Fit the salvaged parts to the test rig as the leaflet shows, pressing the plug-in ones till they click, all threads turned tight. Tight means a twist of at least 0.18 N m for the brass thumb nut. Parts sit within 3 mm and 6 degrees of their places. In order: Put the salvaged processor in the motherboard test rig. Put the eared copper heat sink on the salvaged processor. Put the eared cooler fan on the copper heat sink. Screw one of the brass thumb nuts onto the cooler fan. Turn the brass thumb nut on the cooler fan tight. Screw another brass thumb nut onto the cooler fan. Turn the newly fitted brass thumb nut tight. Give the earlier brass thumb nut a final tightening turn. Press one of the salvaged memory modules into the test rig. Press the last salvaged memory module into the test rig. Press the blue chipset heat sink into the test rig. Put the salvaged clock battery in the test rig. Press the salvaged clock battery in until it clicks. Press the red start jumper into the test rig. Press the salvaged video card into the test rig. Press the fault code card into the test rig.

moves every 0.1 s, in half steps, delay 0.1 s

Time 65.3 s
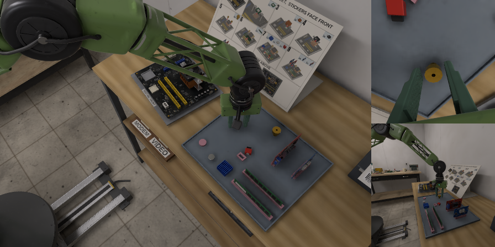C557 R524713380500600500400500497034e432583362

hold
hold
hold
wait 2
R500490500
R499476503
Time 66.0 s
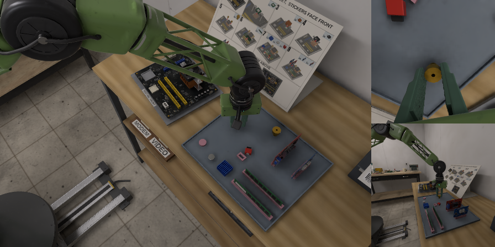C557 R524713380500600500400500497024e432582362

R495454508500498500500
R489438513500494500500
R476436530500480500500
R464446549500462500500
R453466563500448500500
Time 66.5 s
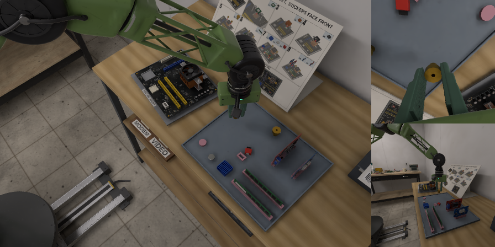C557 R520699385500600500401500485024e426569366

R449480567500438500500
R448486570501434502500
R448486570499434503500
R448484570500434500500
R446486569500434500500
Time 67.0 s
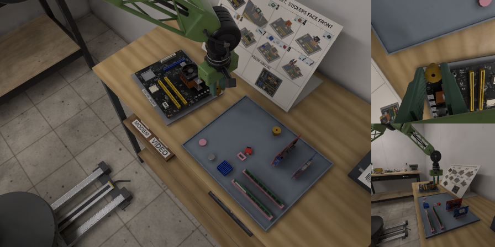C557 R506693404500600500427500431024e418559378

R446486569500434500500
R448486570500434500500
R448486570501434502500
R448486570501434502500
R449486567500436500500
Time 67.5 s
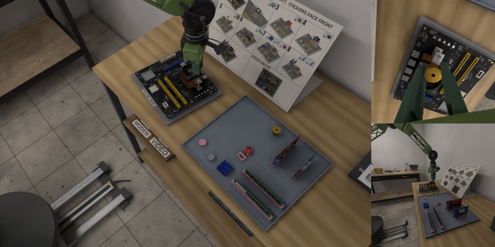C557 R492690424500600500483500401024e410551391

R452490564500442500500
R463506547500456500500
R478518529501470502500
R490522515501486502500
R497520506500496500500
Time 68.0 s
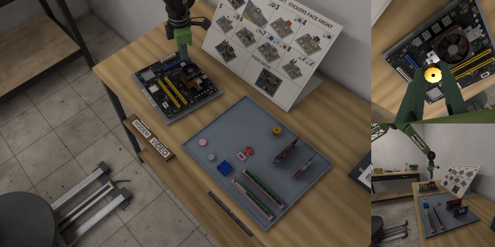C557 R482691437500600500526500403024e406551399

R498512501
hold
hold
hold
R502504499
R502508499
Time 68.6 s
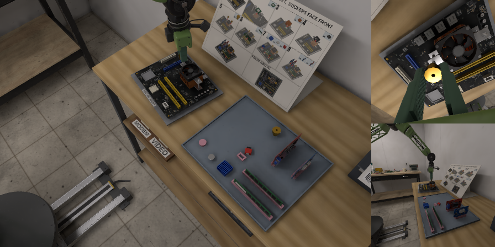C557 R482693437500600500527500404024e406552399

R500512500
R500512500
R500510500
R500510500
hold
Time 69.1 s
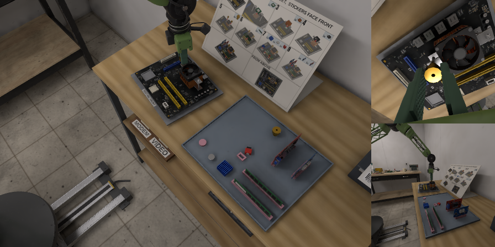C557 R482696437500600500527500404024e407554399

hold
R502504499500534500500
R502504499500568500500
R502504499500578500500
R500504500500578500500
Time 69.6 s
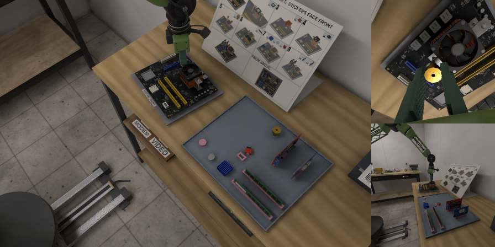C557 R482696437500600500494500400024e407554399

R500504500500578500500
R500504500500580500500
R502504499500580500500
R503504501500580500500
R501504502500580500500
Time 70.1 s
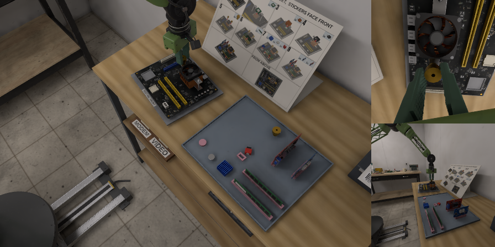C557 R482696437500600500427500431024e407554399

R501504502500578500500
R503504501500578500500
R503504501500580500500
R503504501500580500500
R503504501500580500500
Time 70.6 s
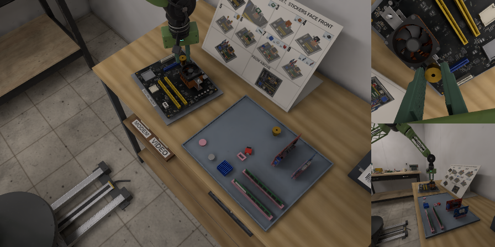C557 R482696437500600500400500499024e407554399

R504504502500580500500
R504504502500578500500
R504504502500578500500
R504504502500580500500
R505504501500580500500
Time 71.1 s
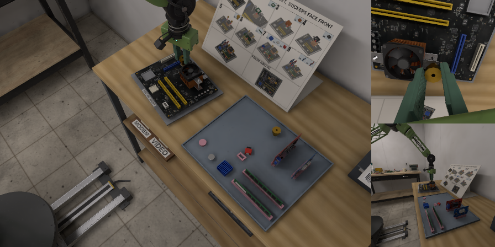C557 R481696437500600500427500568024e407554399

R505504501500580500500
R505504501499580498500
R505504501499580498500
R505504501501578497500
R504504500501578497500
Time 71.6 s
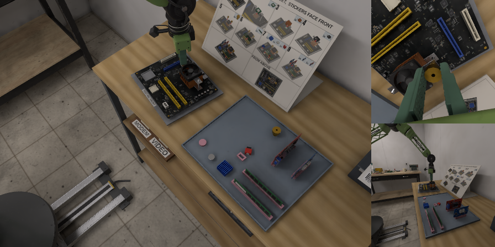C557 R481696437499600500494500600024e407554399

R504504500500580500500
R504504500500580500500
R504504500499580498500
R504504500499580498500
R504504500499578498500
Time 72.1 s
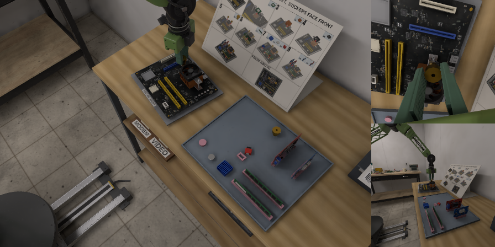C557 R481696438500600500564500577024e407554399

R505504497499578498500
R505504497499580498500
R503504498499580498500
R503504498499580498500
R503504498500580500500
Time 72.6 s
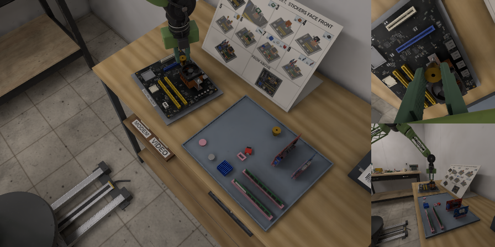C557 R481696438500600500599500513024e407554399

R503504498500580500500
R503504498499578498500
R503504498499578498500
R503504498500580500500
R502504496500574500500
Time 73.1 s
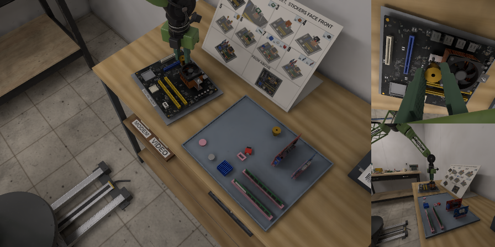C557 R482696438500600501581500441024e407554399

R501504497500546500500
R502504499
hold
hold
R500500500
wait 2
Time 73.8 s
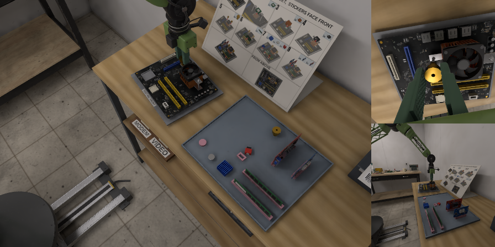C557 R482696438500600500562500421024e407554399

hold
R500500500500500500510
R500500500500500500508
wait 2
R500502500500488500500
R502502499500458500500
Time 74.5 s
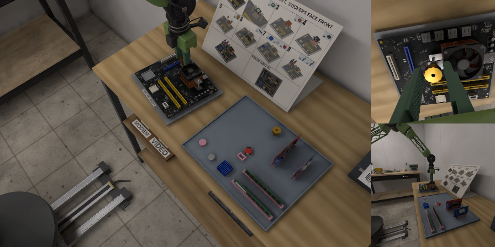C557 R482696438500600500563500422032e407554399

R502502499500432500500
R500502500500422500500
R500502500500420500500
R500500500500422500500
R499500498500422500500
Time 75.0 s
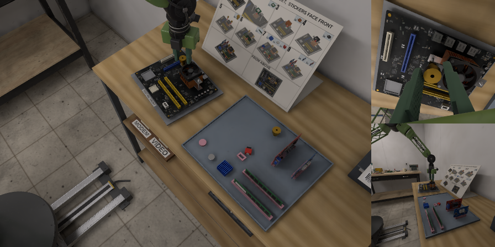C557 R482697437500600500597500478032e407554399

R500500500500422500500
R500500500500422500500
R500500500500420500500
R500500500500420500500
R500500500500422500500
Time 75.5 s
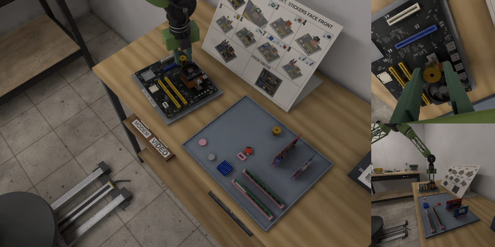C557 R482697437500600500586500551032e407554399

R500502500500422500500
R500500500500422500500
R500500500500422500500
R500500500500422500500
R500500500500422500500
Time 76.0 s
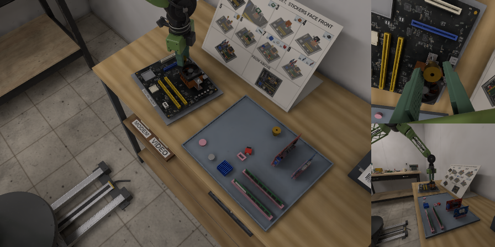C557 R482697437500600500527500596032e407554399

R500500500500422500500
R500500500500422500500
R500500500500420500500
R500500500500420500500
R500500500500422500500
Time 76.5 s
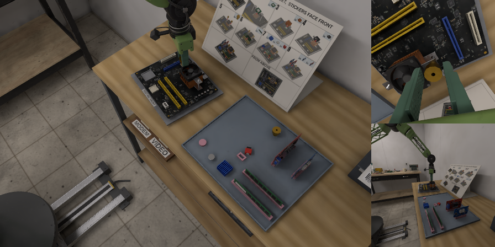C557 R482697437500600500453500588032e407554399

R500500500500422500500
R500500500500422500500
R500500500500422500500
R500500500500422500500
R500500500500422500500
